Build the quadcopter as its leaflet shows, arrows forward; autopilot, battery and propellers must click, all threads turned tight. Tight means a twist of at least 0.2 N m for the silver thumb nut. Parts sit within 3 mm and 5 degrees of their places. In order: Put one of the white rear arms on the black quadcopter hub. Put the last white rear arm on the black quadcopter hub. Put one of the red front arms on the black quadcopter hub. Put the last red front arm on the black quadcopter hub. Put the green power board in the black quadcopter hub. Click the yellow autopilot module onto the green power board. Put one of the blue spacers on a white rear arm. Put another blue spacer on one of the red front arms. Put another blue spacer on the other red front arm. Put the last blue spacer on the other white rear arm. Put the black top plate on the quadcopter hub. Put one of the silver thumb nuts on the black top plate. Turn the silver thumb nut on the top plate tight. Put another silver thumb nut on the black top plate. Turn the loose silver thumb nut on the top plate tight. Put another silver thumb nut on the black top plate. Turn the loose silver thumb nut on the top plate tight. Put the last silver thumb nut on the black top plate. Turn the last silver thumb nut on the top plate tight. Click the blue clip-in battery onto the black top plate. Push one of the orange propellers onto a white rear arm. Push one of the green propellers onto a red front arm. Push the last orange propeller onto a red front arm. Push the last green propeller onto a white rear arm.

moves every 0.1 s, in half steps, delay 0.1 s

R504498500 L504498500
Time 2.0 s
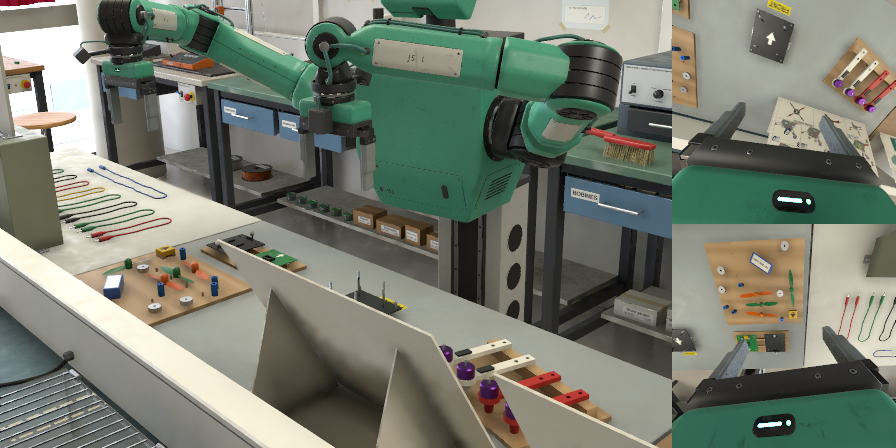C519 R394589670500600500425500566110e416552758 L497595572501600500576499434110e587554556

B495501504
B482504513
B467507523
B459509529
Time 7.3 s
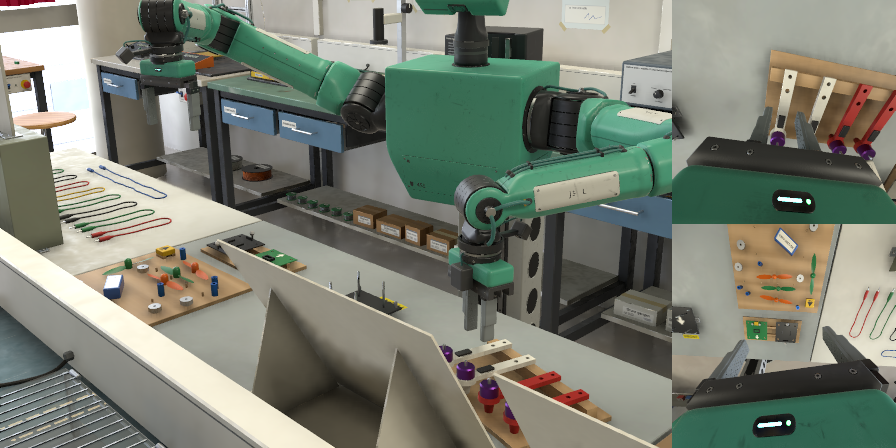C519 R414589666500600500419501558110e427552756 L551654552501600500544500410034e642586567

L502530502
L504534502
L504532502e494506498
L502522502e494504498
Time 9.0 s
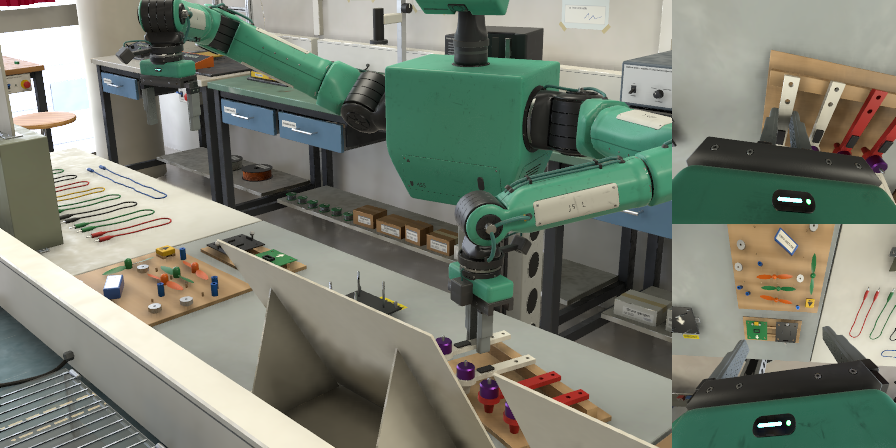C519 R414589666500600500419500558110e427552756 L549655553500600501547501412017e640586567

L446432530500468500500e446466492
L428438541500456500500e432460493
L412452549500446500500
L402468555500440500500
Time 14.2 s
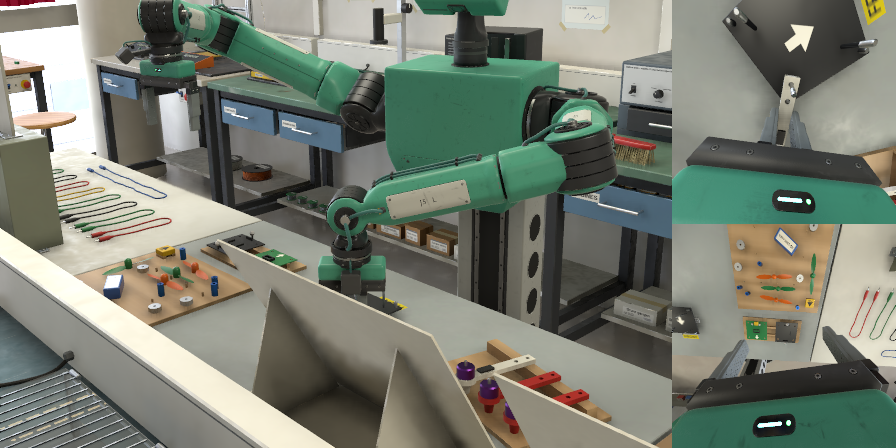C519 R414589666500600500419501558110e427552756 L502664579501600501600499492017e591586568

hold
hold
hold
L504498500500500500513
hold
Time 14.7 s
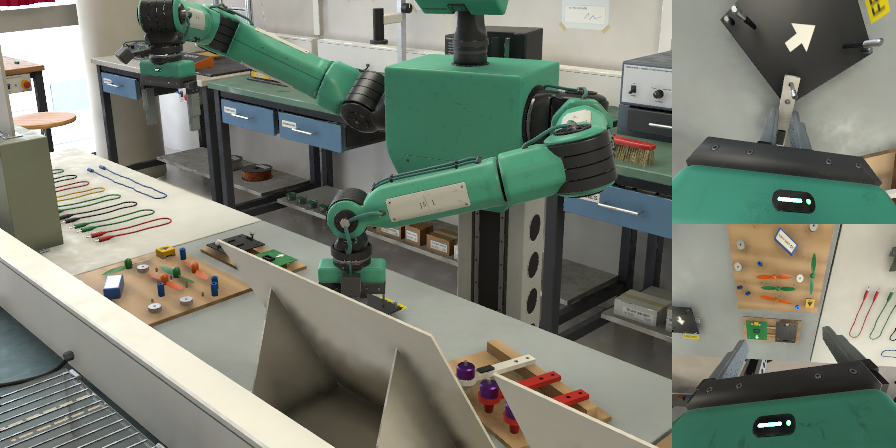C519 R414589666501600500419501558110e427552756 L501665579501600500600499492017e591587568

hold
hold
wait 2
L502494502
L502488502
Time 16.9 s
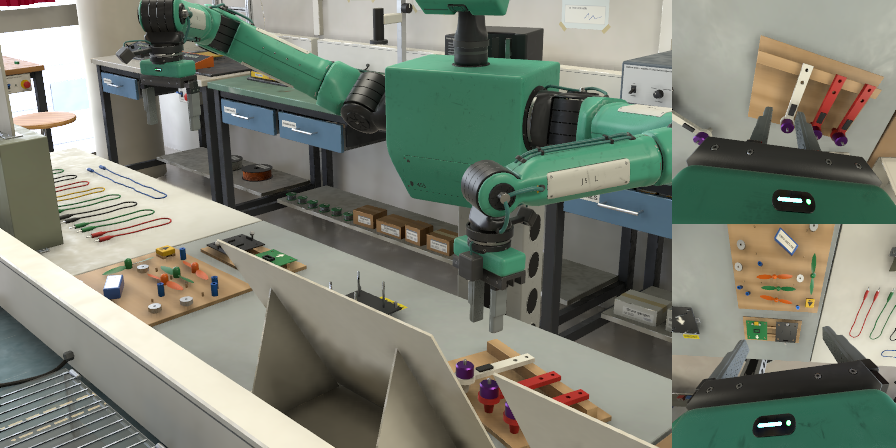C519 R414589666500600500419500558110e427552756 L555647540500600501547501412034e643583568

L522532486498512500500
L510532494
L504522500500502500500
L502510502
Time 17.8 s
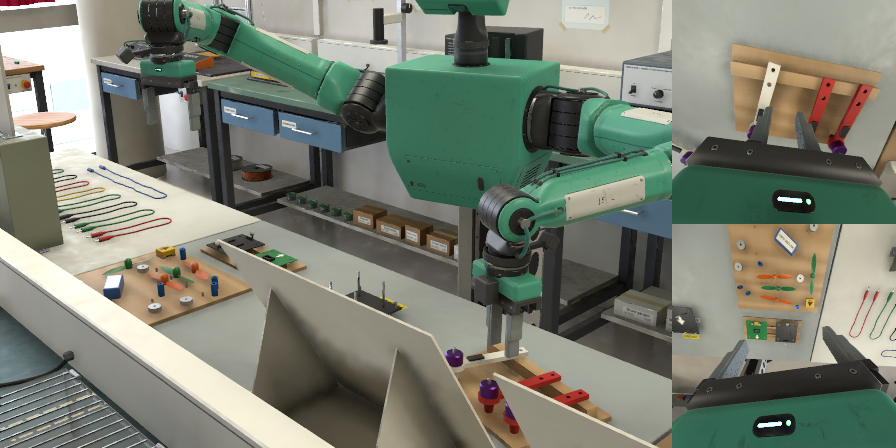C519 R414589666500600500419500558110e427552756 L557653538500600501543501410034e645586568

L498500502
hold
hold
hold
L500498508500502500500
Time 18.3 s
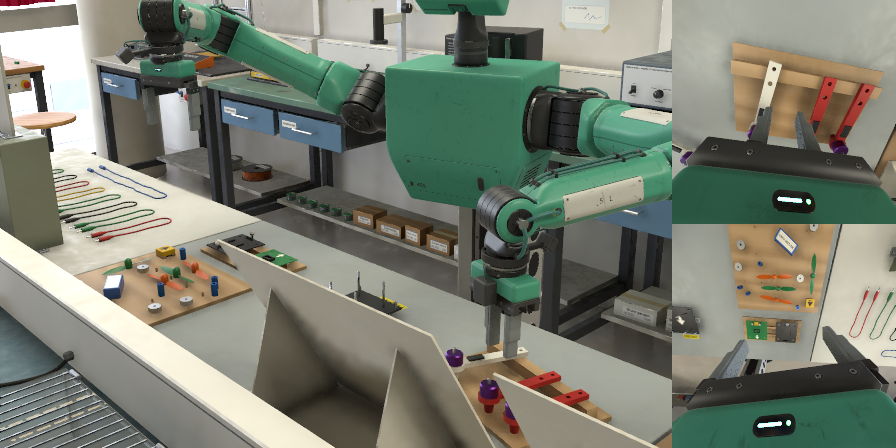C519 R414589666500600500419500558110e427552756 L557653538500600501543501410034e645586568

L498498518500508500500
L494498530498514498500
L492498538498518498500
L492498532500516498500
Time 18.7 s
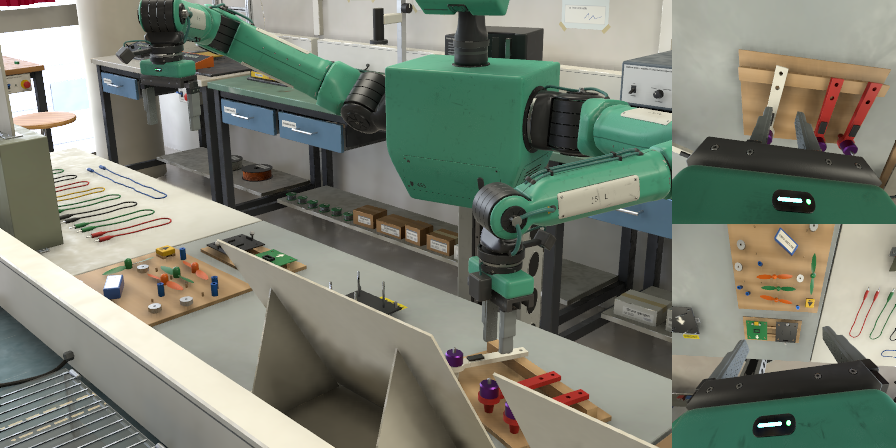C519 R414589666500600500419501558110e427552756 L555653545501600500533500406034e645586568

L496498520500510500500
L500498510500506500500
L502498504
hold
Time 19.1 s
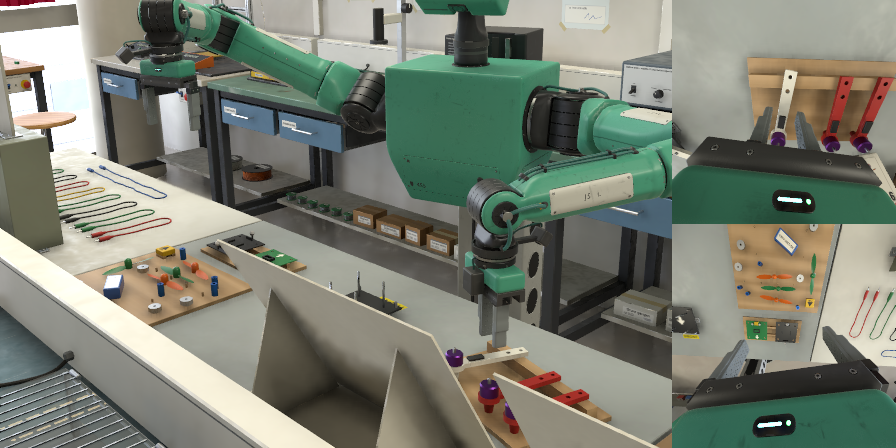C519 R414589666500600500419500558110e427552756 L555653547501600500529500404034e645586568

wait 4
L504496502
hold
hold
hold
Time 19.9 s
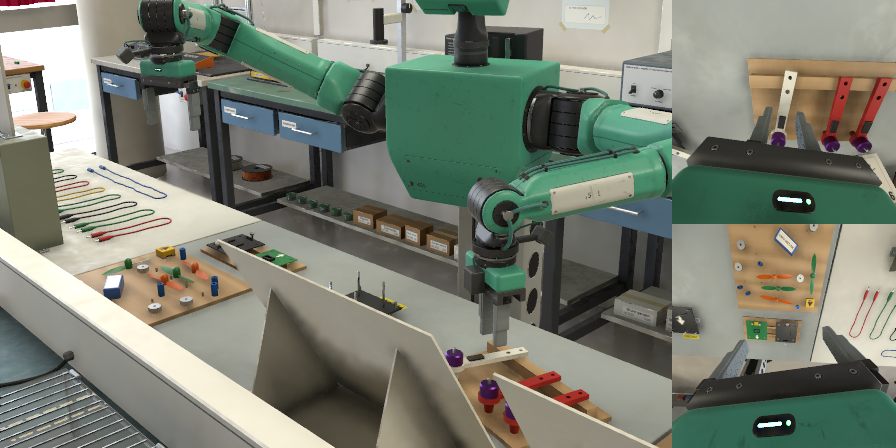C519 R414589666500600500419500558110e427552756 L555653547501600500529500404034e645586568

L500502500
L500508500
L502520502e494502498
L502530502e496506498
L502534502e496510498
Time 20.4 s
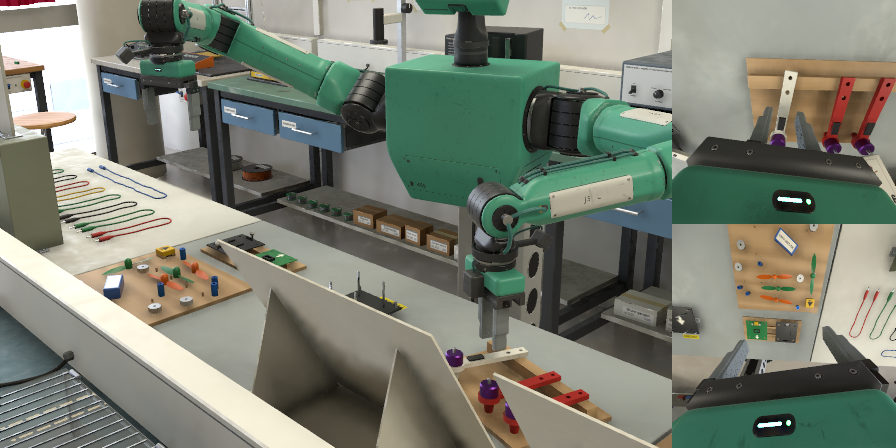C519 R414589666500600500419500558110e427552756 L555656547501600500529500404034e644587568

L502534500
L502522500
L502512502
L502504502500500502500
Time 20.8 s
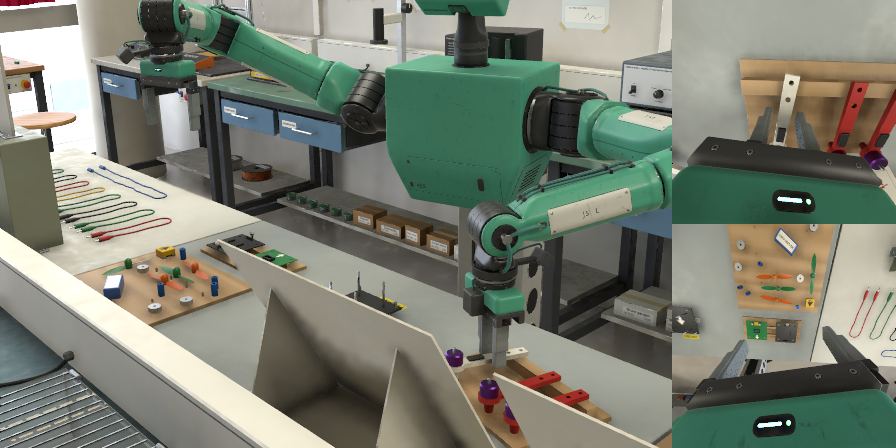C519 R414589666500600500419500558110e427552756 L555662547501600500529500404034e644589568

L502500502500500502466
hold
hold
hold
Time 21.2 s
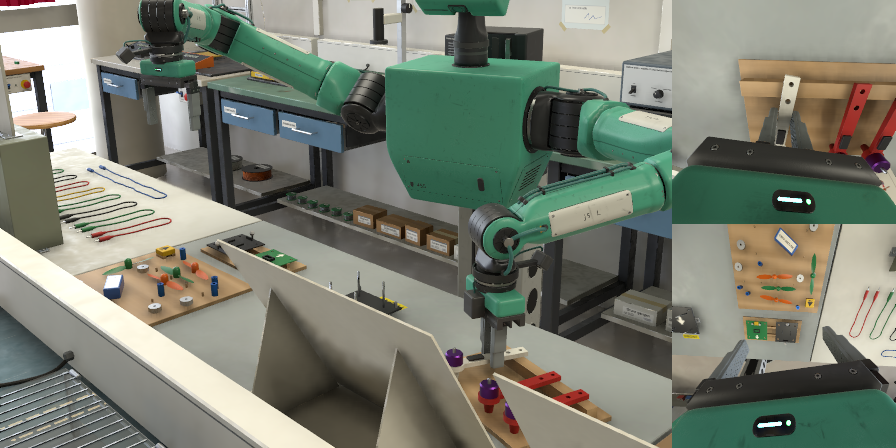C519 R414589666500600500419500558110e427552756 L555663547500600500529500404017e644589568

hold
L502494500
L502488500
L500474502
L496458506
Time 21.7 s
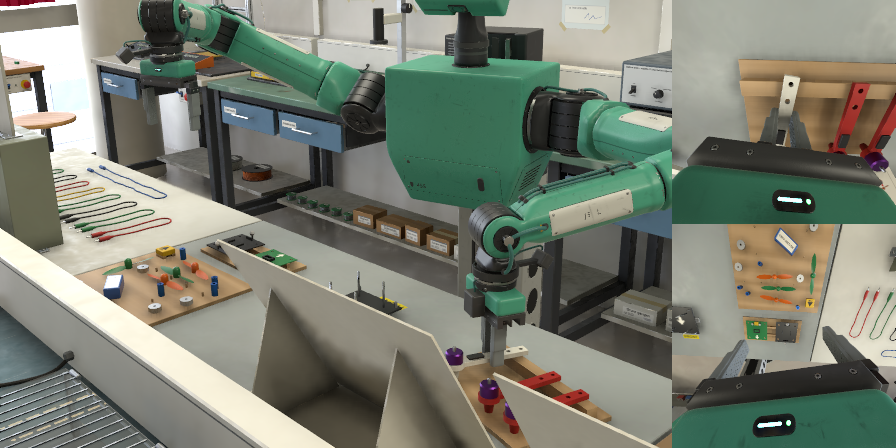C519 R414589666500600500419500558110e427552756 L555660547501600500529500404017e644588568

L484442516500502500500
L470432526500504500500
L450432538500508500500e458468492
L434438551500510500500e440464491
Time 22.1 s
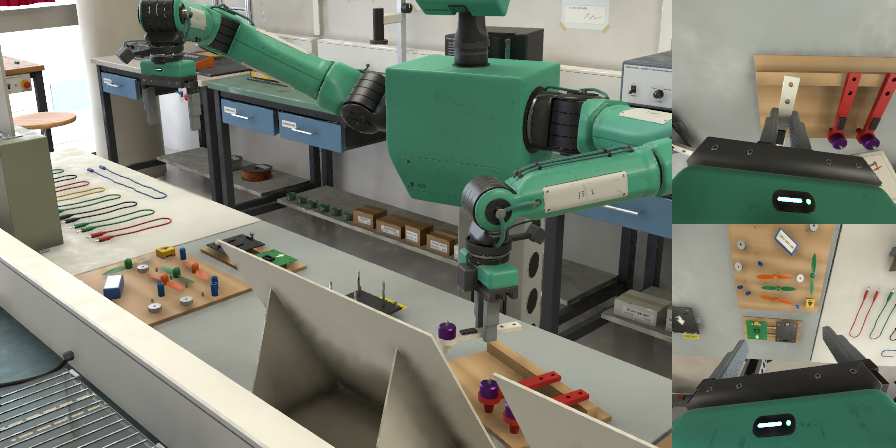C519 R414589666500600500419500558110e427552756 L549647552500600500526500404017e640583567

L421454563500510500500
L411468571500512500500
L407484573500514500500e404486493
L407494573500514500500e402490497
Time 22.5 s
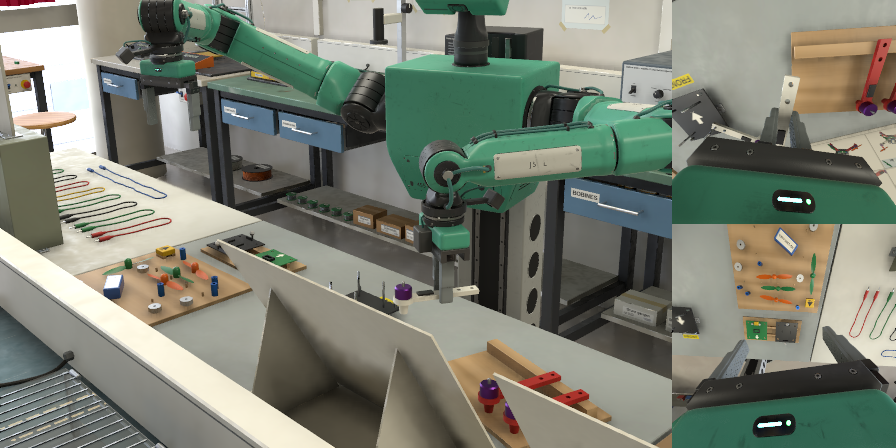C519 R414589666500600500419500558110e427552756 L532640564501600500519500402017e622578565

L407498573502514502500e402496501
L409498575502514502500e398496507
L409498573500514502500e396498513
L407498573498514502500e396500519
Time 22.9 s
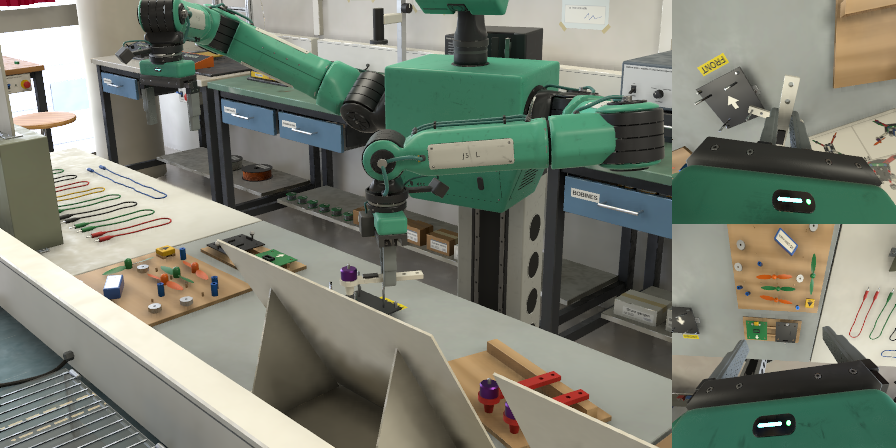C519 R414589666500600500419500558110e427552756 L511640580501600501508501400017e600576567

L407498573500514502500e396502525
L411498571500512502500e396504531
L419502565500512502500e406508533
L429510559500510502500e418510533
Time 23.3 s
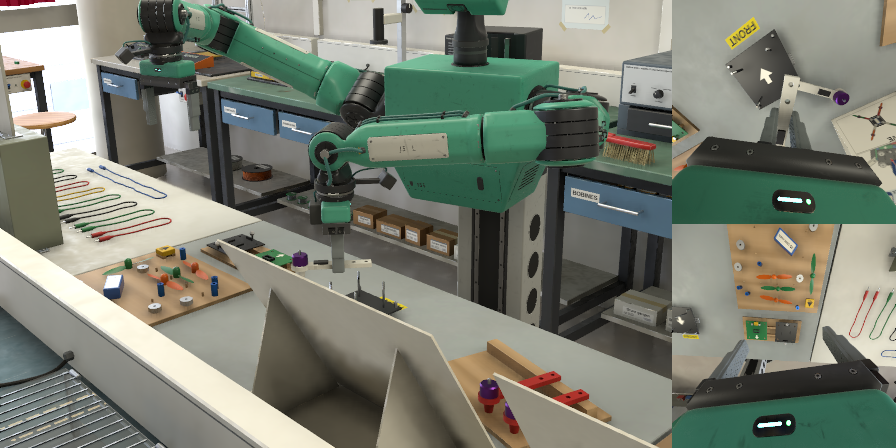C519 R414589666500600500419501558110e427552756 L491640596501600500498500400017e578577574

L446522544500508502500
L464532530500506502500
L482536516
L494534506500502500500
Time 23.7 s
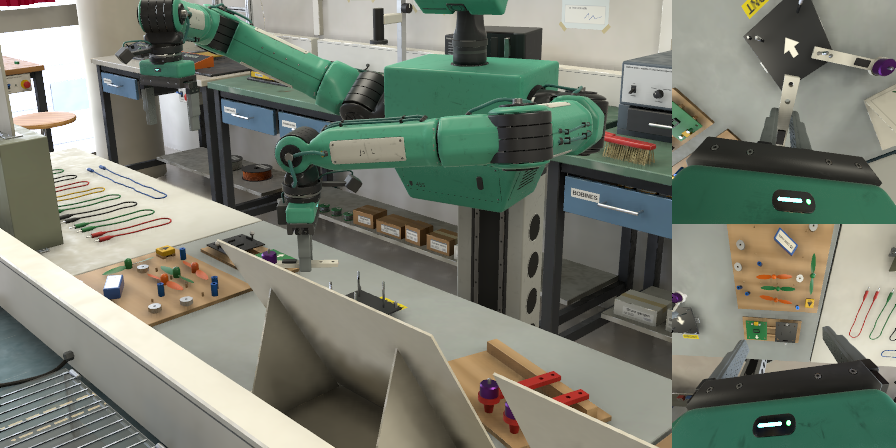C519 R414589666500600500419501558110e427552756 L480646605501600500493500400017e568581578

L500522502
L502512502
hold
hold
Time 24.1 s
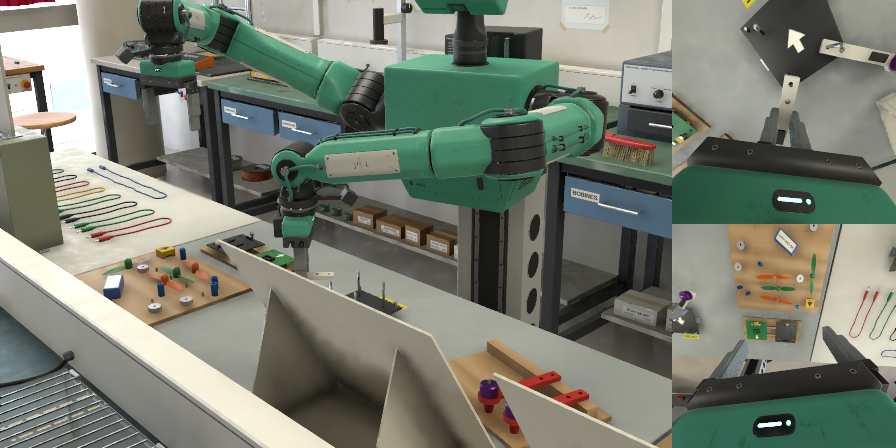C519 R414589666500600500419501558110e427552756 L479651605501600500492500400017e567583578

hold
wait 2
L506496498
hold
hold
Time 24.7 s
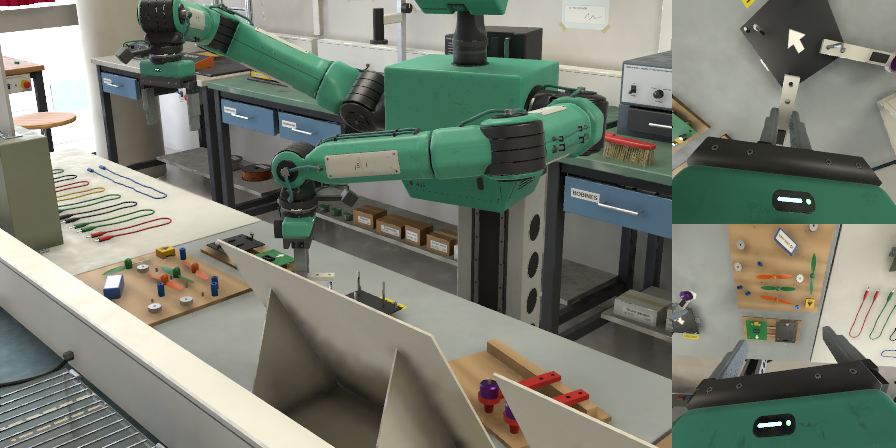C519 R414589666501600500419501558110e427552756 L479651605501600500492500400017e568583578

hold
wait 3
L502502502
L502504502498500500500
L504504502
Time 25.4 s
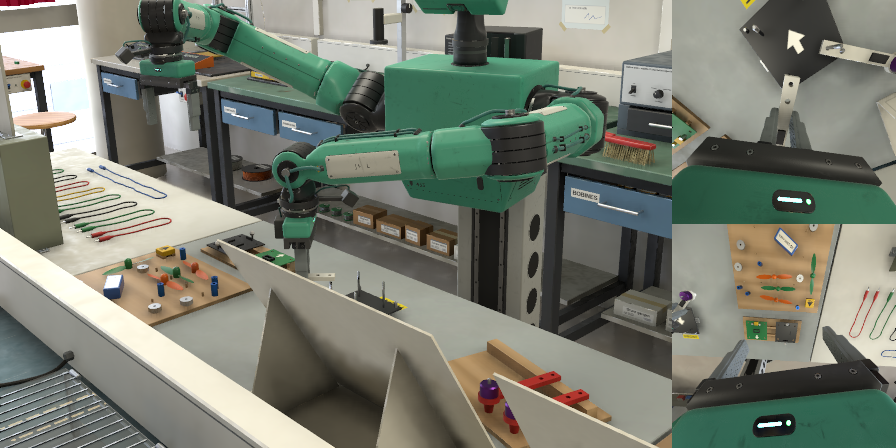C519 R414589666500600500419501558110e427552756 L479651605501600500492500400017e567583578

L504504502
L502504500
L502504500
L502504502
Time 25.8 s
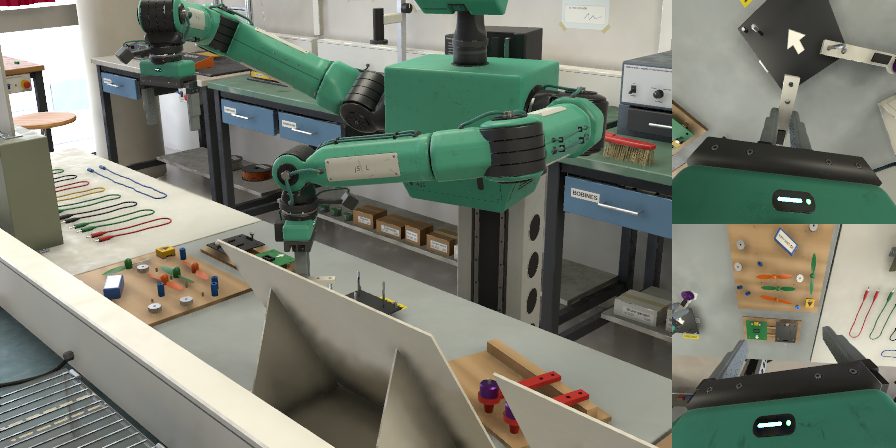C519 R414589666500600500419501558110e427552756 L479653605501600500492500400017e567584578

L504504502
hold
hold
L502498500
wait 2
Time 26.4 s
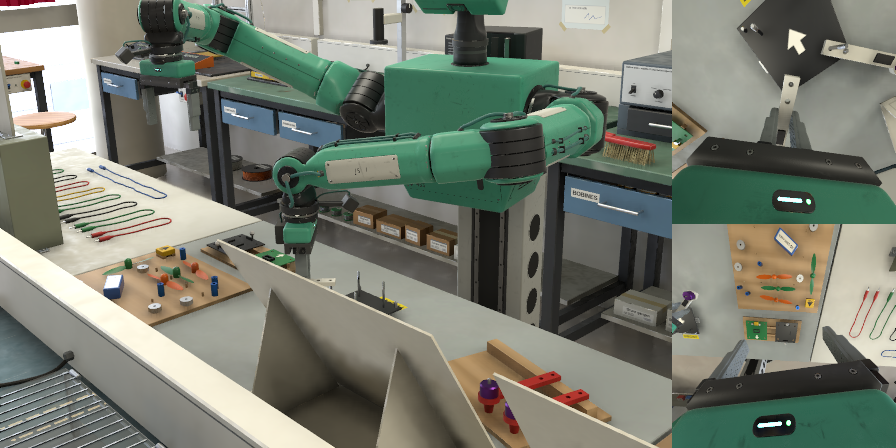C519 R414589666500600500419501558110e427552756 L479654605501600500492500400017e567584578

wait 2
L502502500
L502508500
L504514502
L504520502e496506502
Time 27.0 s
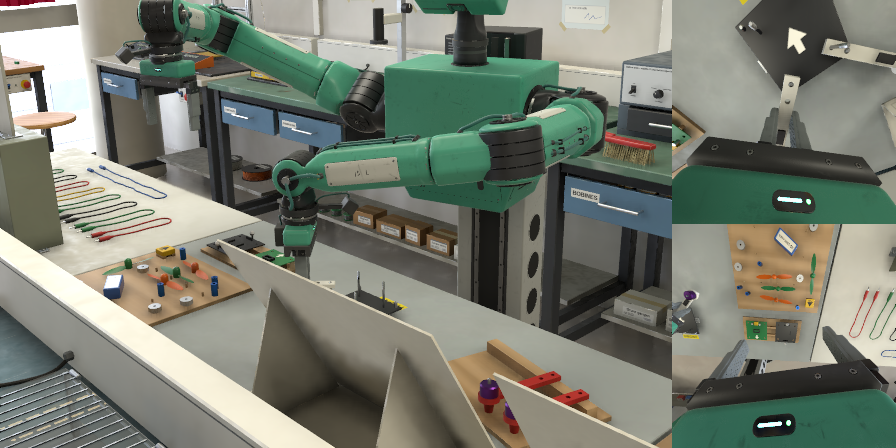C519 R414589666500600500419501558110e427552756 L479656605501600500492500400017e567585578

L502528500
L502530500
L504528500
L504522500
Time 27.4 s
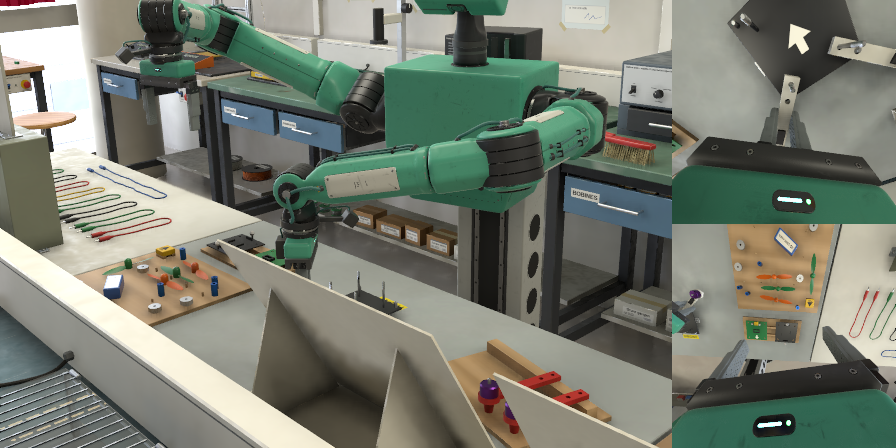C519 R414589666501600500419501558110e427552756 L479662605501600500492500400017e566588578

L502516502
L502510502
hold
hold
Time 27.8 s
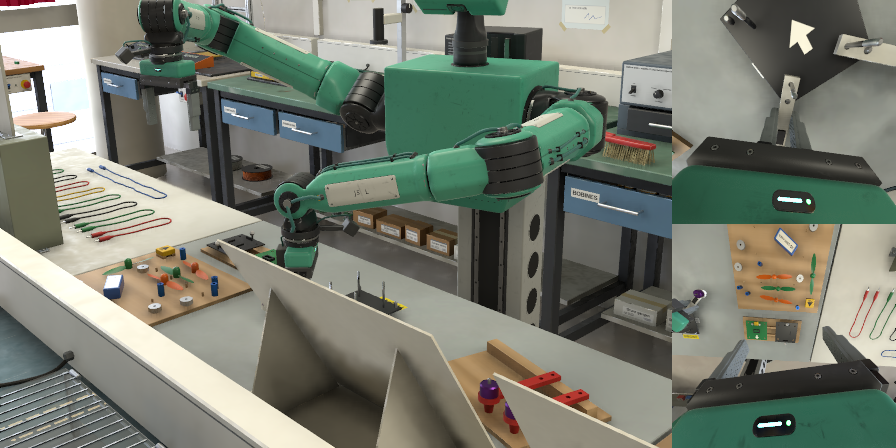C519 R414589666500600500419501558110e427552756 L479665605501600500492500400017e566590578

L504500500500500500513
hold
hold
hold
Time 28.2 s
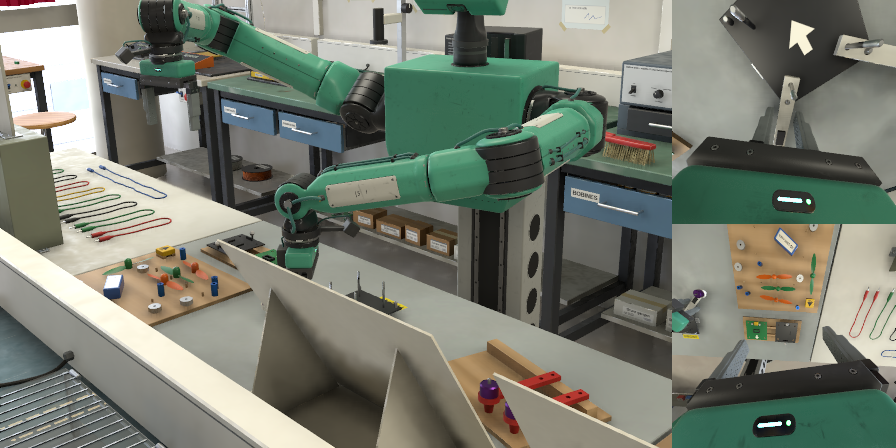C519 R414589666500600500419501558110e427552756 L479665605501600500492500400030e566590578

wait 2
L502494500
L502486500
L506472498
L512456492
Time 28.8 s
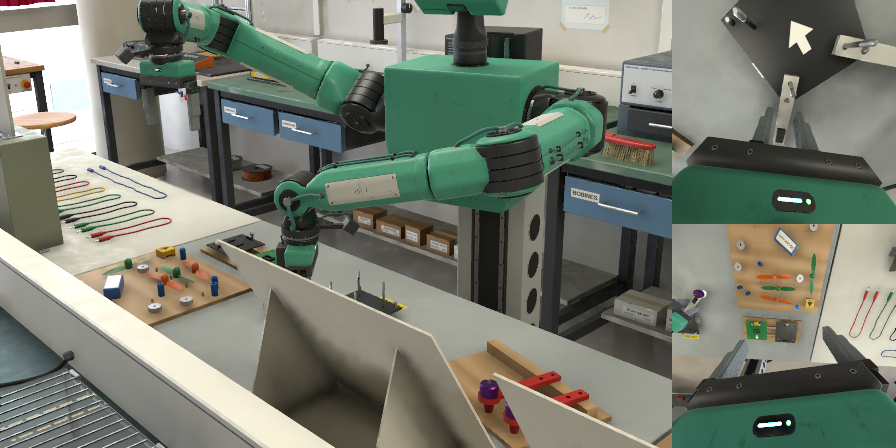C519 R414589666501600500419501558110e427552756 L480662605501600500492500400030e567589578

L524440480500496500500e524468490
L538432468500492500504e540460484
L556436452500490500500e560466475
L571446435502488500500e580474469
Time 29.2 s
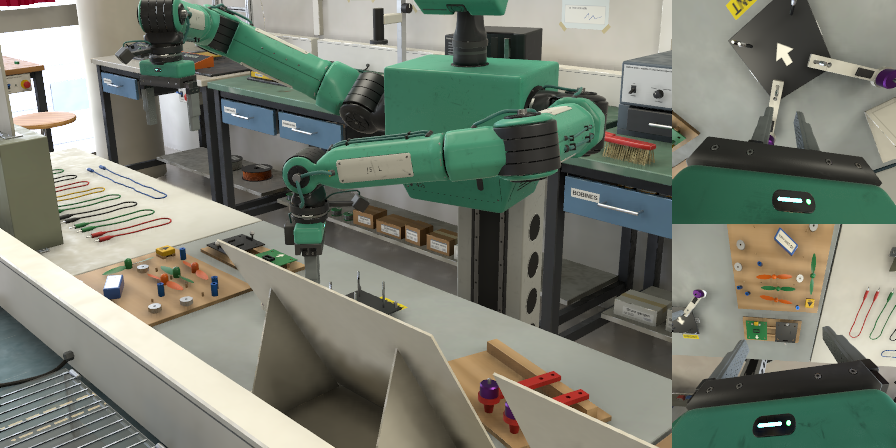C519 R414589666501600500419501558110e427552756 L487649598501600499497499400034e576581574

L583464423500486500500e588484469
L589480419500484500500e594496471
L591490417500484500500e596502475
L591496417500484500500e594502481
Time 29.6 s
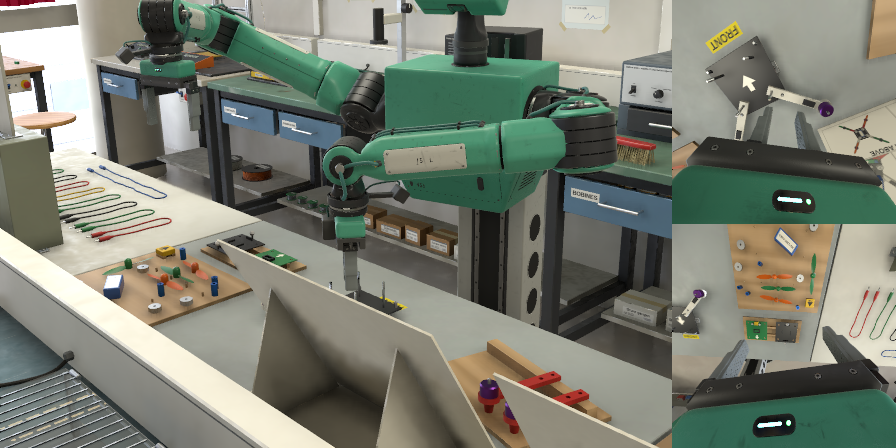C519 R414589666501600500419501558110e427552756 L508644578500600500510500400034e597578567

L593500417500484500500e590504487
L593500415500484498500e588508491
L591498415500484498500e582510495
L591498417500484500500e578508499
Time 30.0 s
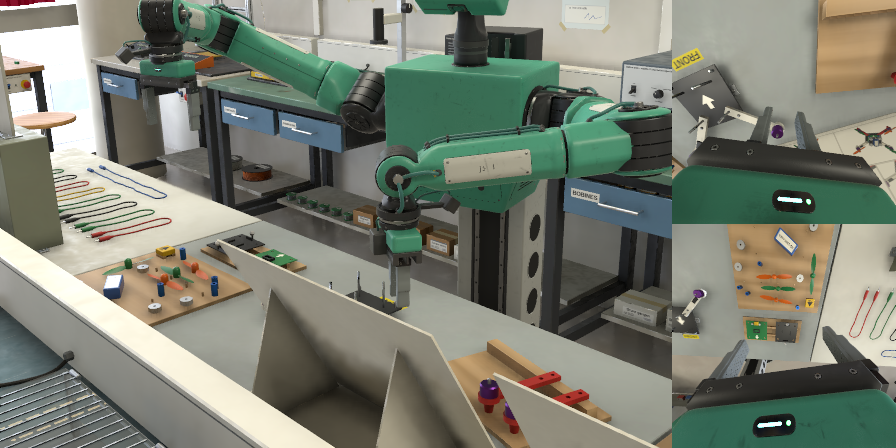C519 R414589666500600500419501558110e427552756 L525644561501600500521500402034e618580565

L593500417500484500500e576508503
L591498415500484500500e572506507
L591498417500484500500e566506509
L589498419498484500500
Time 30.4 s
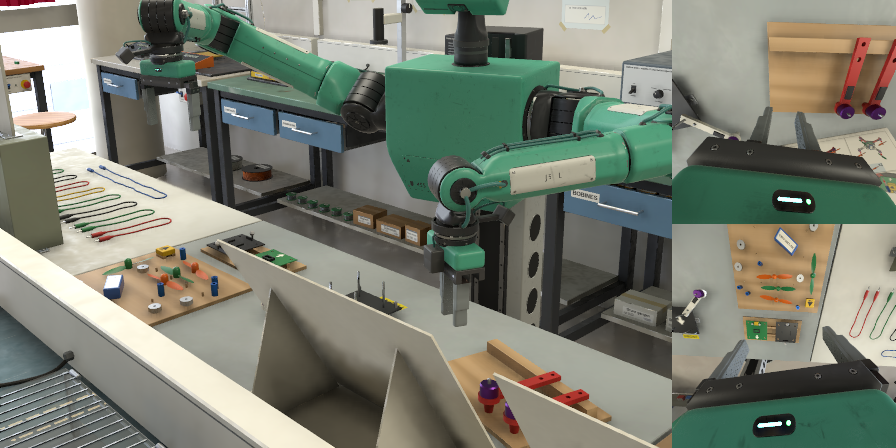C519 R414589666500600500419501558110e427552756 L545644543500600501532501405034e635581566

L583498423498486500500
L575502431500486498500
L558514447500490498500
L542526464498492500500e516508504
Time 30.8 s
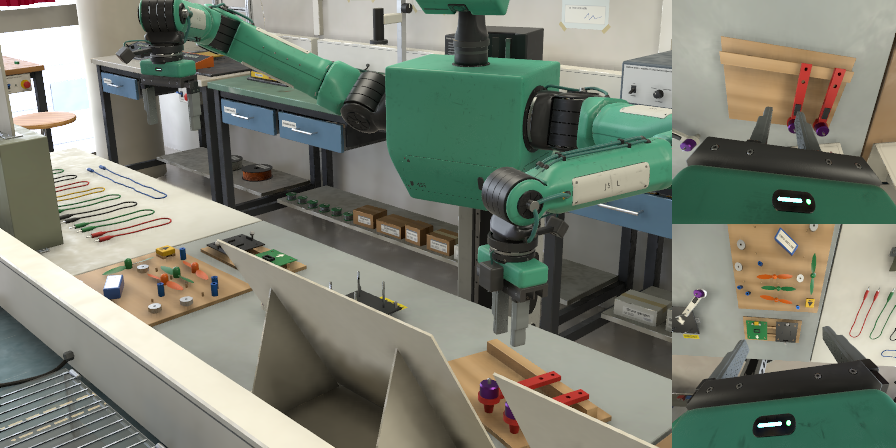C519 R414589666500600500419500558110e427552756 L561645528501600501541500409034e644584568

L526532480
L512530492
L504524500
L502512500
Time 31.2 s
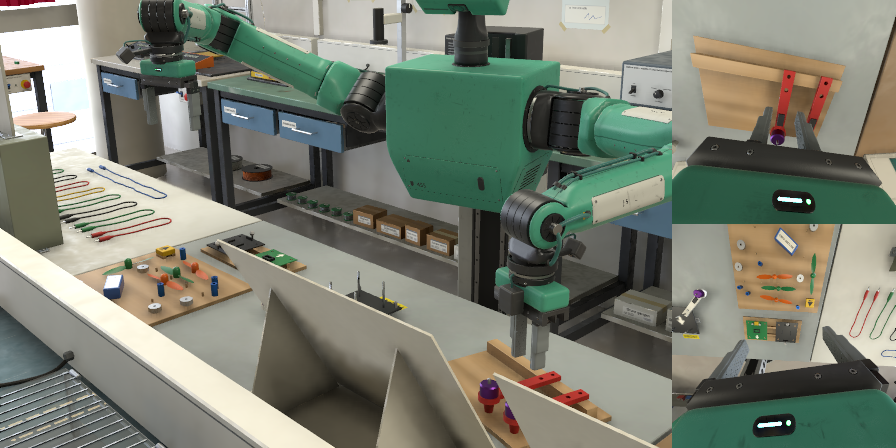C519 R414589666500600500419500558110e427552756 L564652525501600500543500410034e646586568

L500504502
hold
hold
hold
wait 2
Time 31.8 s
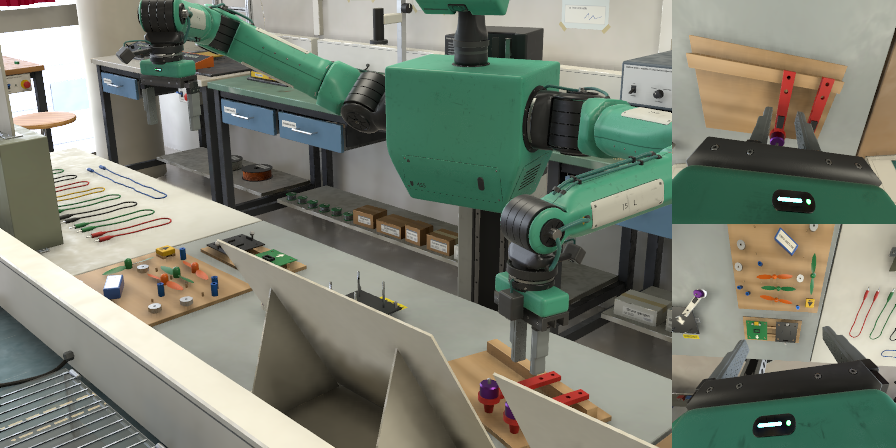C519 R414589666500600500419500558110e427552756 L564653525501600500543500410034e646586568

L500498504
hold
L500498502
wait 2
L500502502
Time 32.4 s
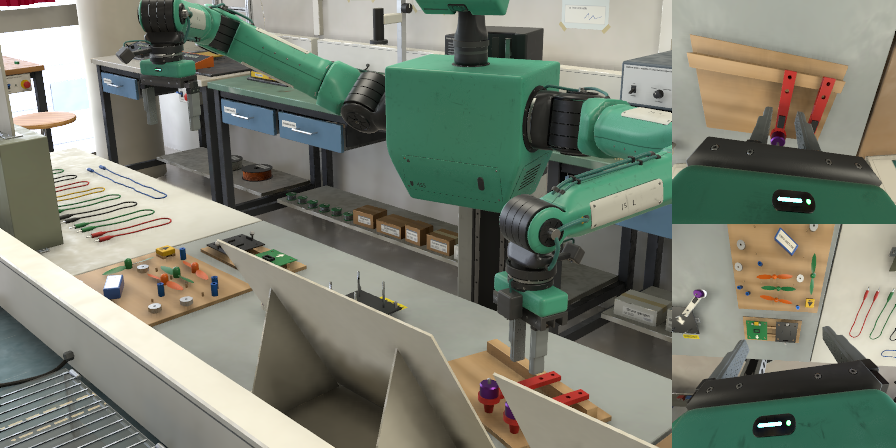C519 R414589666500600500419500558110e427552756 L564653525501600500543500410034e646586568

L502508502
L502520502
L502530502
L502536500
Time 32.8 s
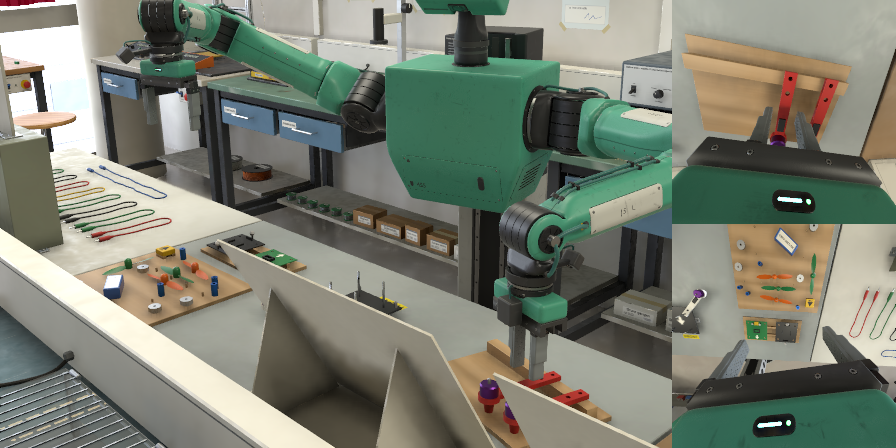C519 R414589666500600500419500558110e427552756 L564658525501600500543500410034e645588568

L500534500
L500522502
L502510502
L502504502
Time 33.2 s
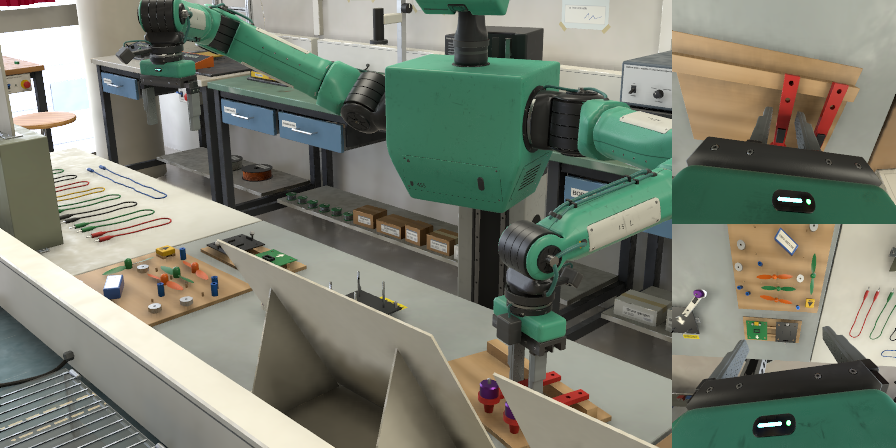C519 R414589666500600500419500558110e427552756 L564663525501600500543500410034e645590568

L500500502500498500466
L500498502
hold
hold
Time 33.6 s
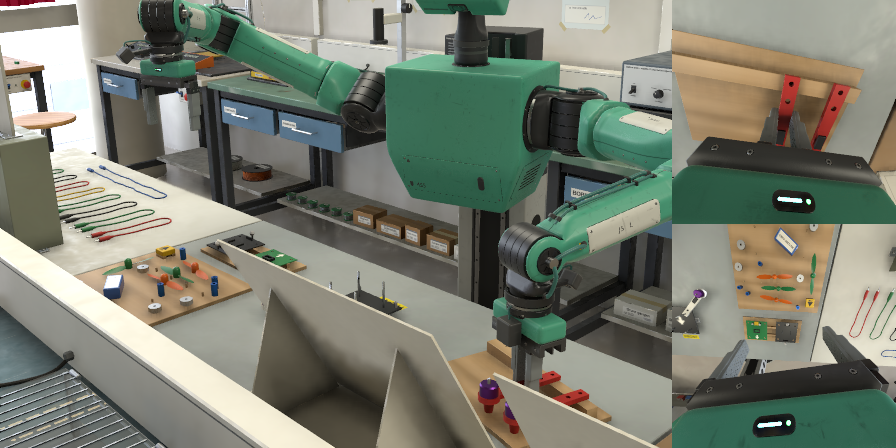C519 R414589666500600500419500558110e427552756 L564663525501600500544500410017e645590568

hold
L502494502
L502488502
L500474504500502500500
L498460508500504500500e496480500
L492444518500510500500
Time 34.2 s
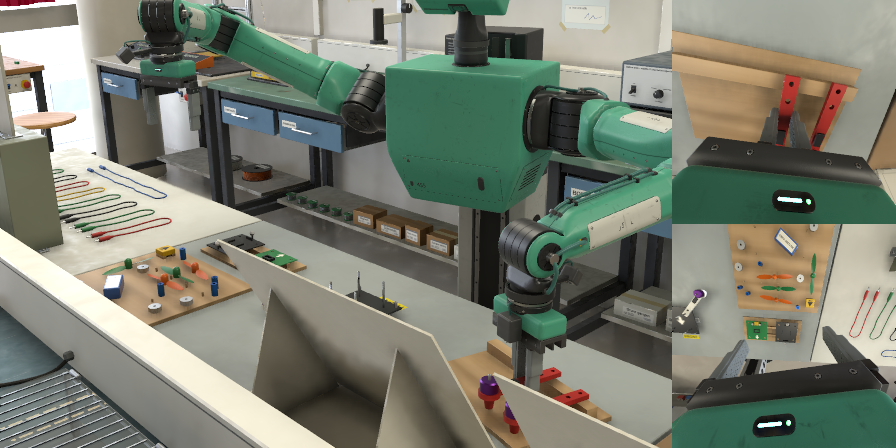C519 R414589666500600500419500558110e427552756 L564660525501600500543500410017e645588568

L482434530500518500500
L470432552500530500500
L461438570500540500500
L453450584500548500500e476476496
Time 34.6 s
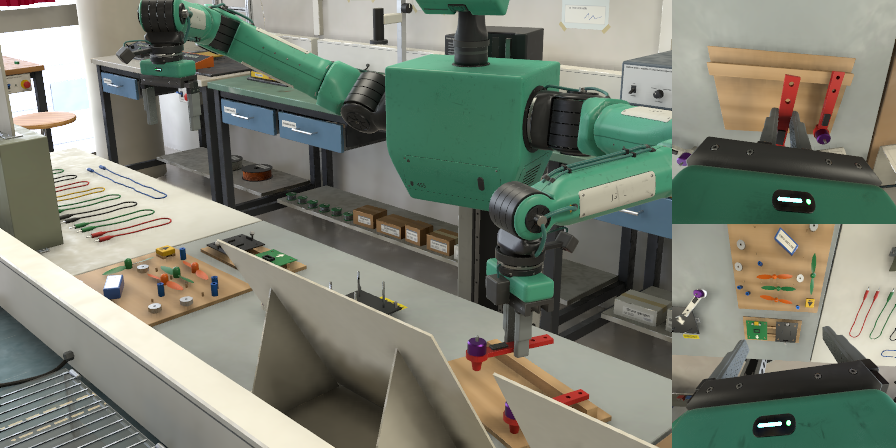C519 R414589666500600500419500558110e427552756 L559646534501600500526499404017e645583568

L447466596502554500500e470480494
L443482602502558500500e462488492
L443492602502560500500e454492490
L443496602500560500500e448494490
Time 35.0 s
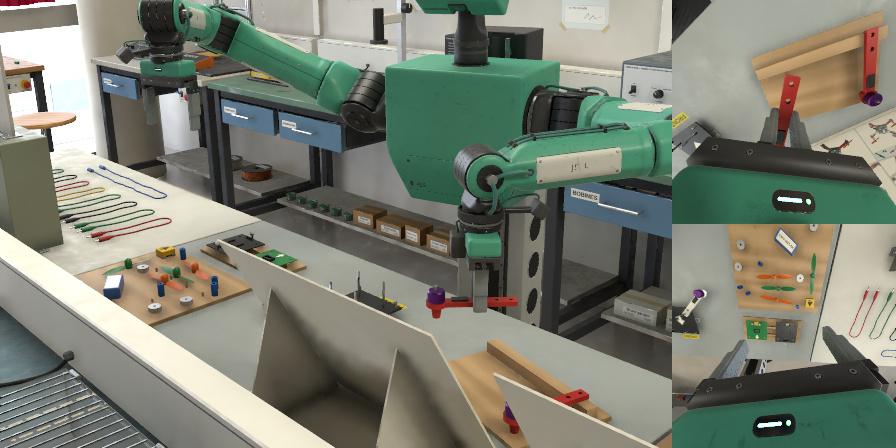C519 R414589666500600500419500558110e427552756 L547640555501600500485500401017e637579567

L443498602500560502500e442496491
L443500602502560502500e436494493
L443498602502560500500
L443498602500560500500
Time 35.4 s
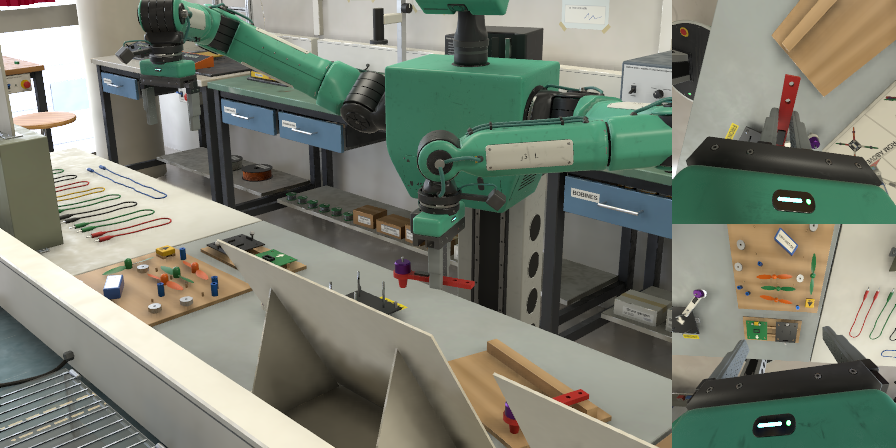C519 R414589666500600500419500558110e427552756 L534640577501600500442501418017e624578566

L443498602500558500500
L445500602502558500500e412496503
L445498602502560502500e408494509
L445496602500560502500
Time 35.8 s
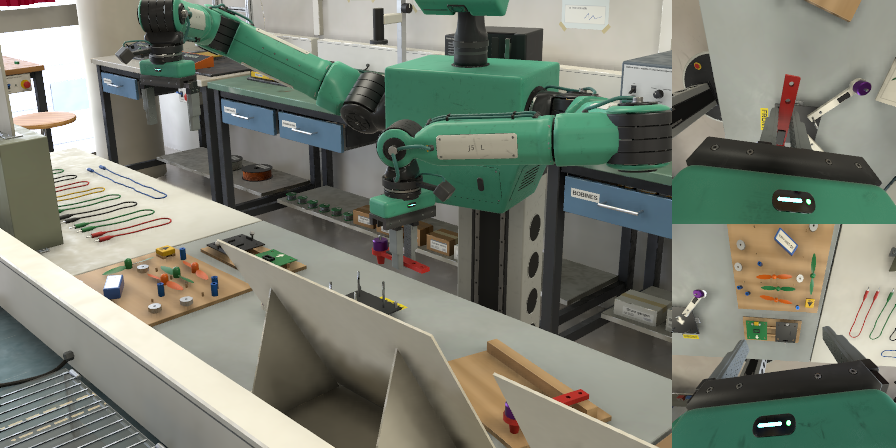C519 R414589666500600500419501558110e427552756 L519640602501600500410501457017e605576566

L447500598500556502500
L451504588502552500500
L459510576502546500500e422508521
L471524558500534502500e442512517
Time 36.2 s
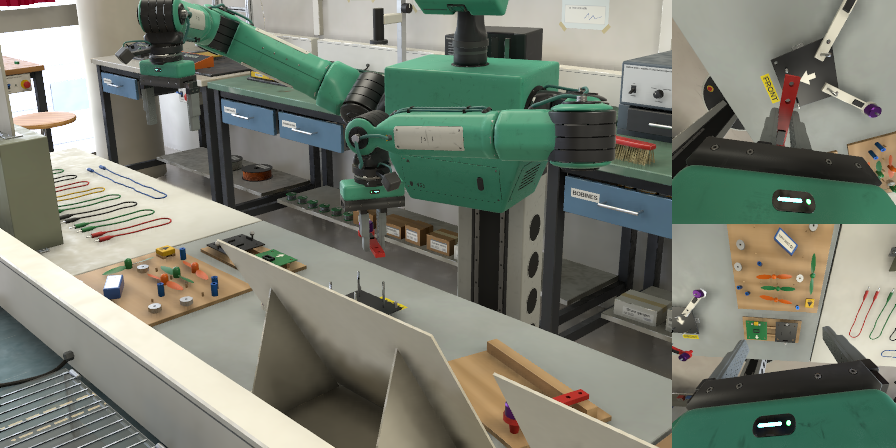C519 R414589666500600500419501558110e427552756 L509641620501600500400501492017e585577571

L480534540500522502500e458518512
L490536522500512502500
L496532510500506500500
L502522504
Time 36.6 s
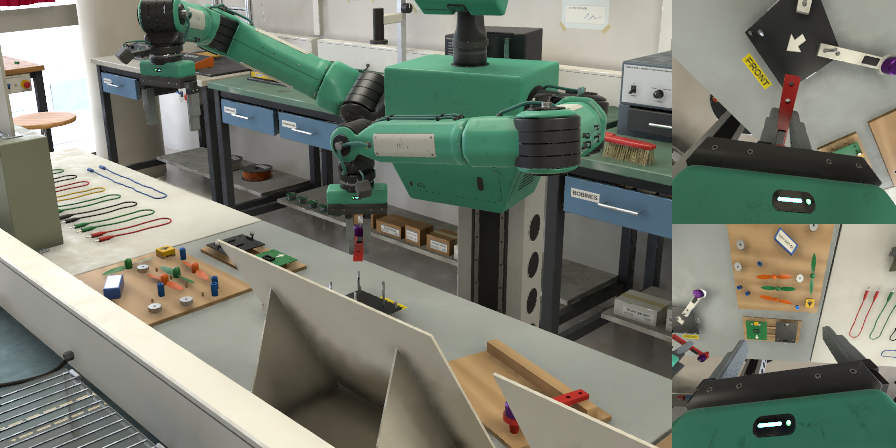C519 R414589666500600500419501558110e427552756 L505648627501600500400501507017e578581573

L502510500
L504502500
L504500500
hold
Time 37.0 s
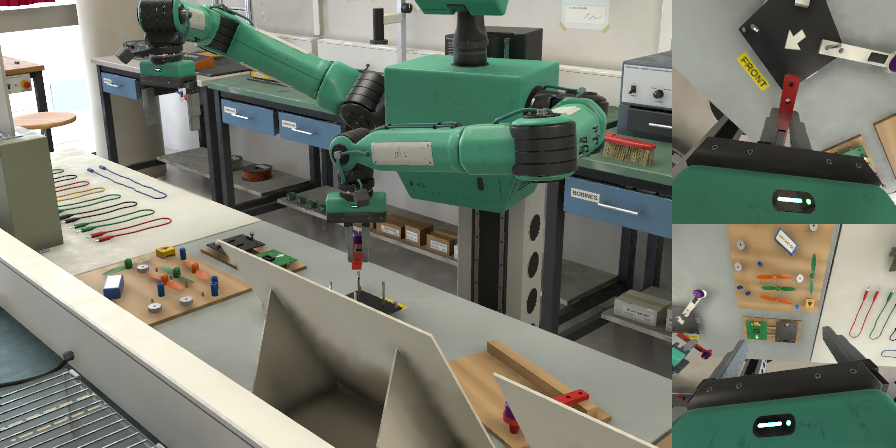C519 R414589666500600500419501558110e427552756 L505651628501600500400501508017e578582573

L502498500
hold
hold
hold
L504498500
hold
L504498500
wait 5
L504500500502500502500
L504502502
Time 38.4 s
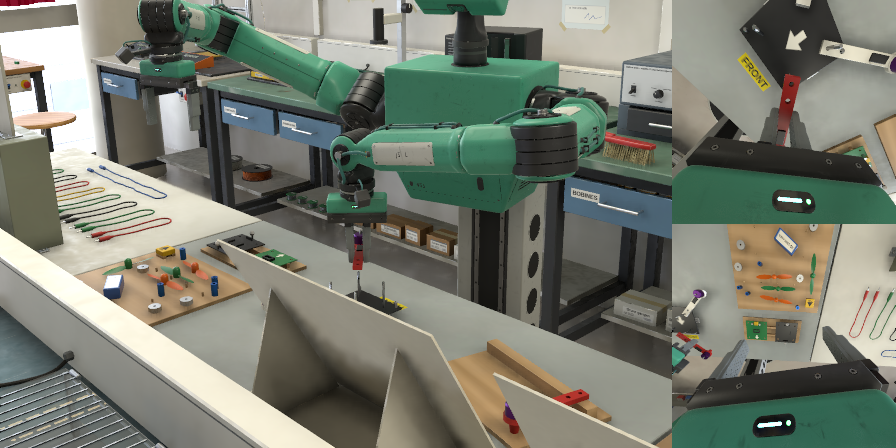C519 R414589666500600500419501558110e427552756 L505651627501600500400501508017e579583572

L504504502
L504504500
L502504500
L502504500
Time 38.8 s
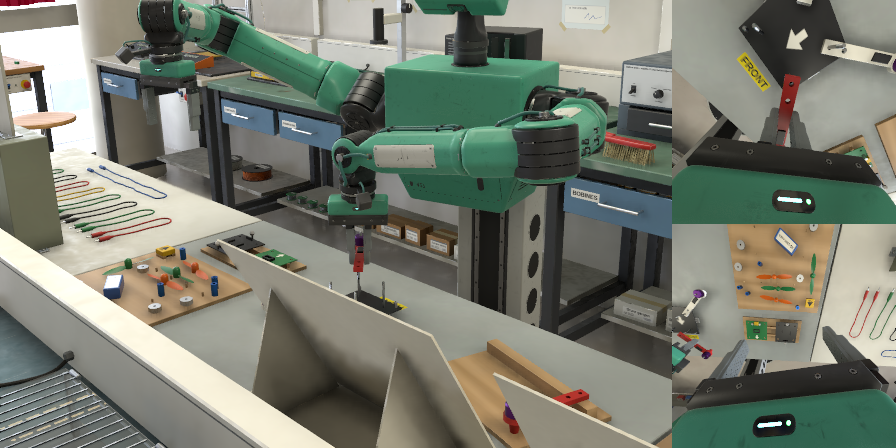C519 R414589666500600500419501558110e427552756 L505652627500600501400500508017e579584572

L502504502
L504504502
hold
hold
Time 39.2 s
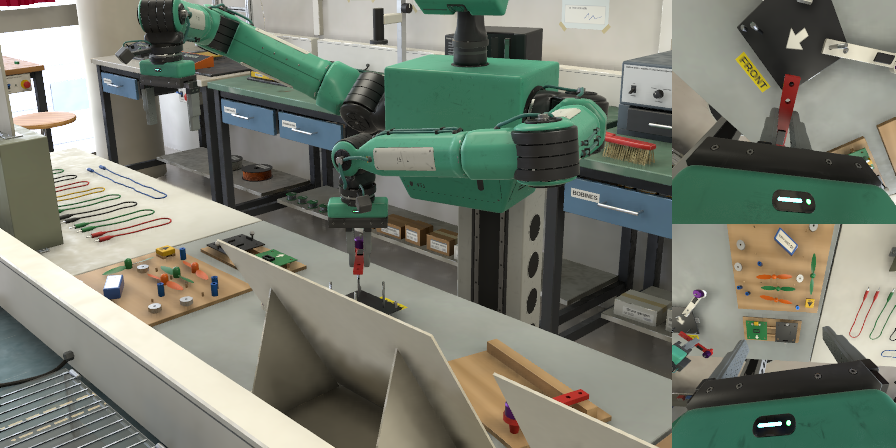C519 R414589666500600500419501558110e427552756 L506653628500600501400500508017e579584572

L502498500
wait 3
L502502500
L502508500
L502514502
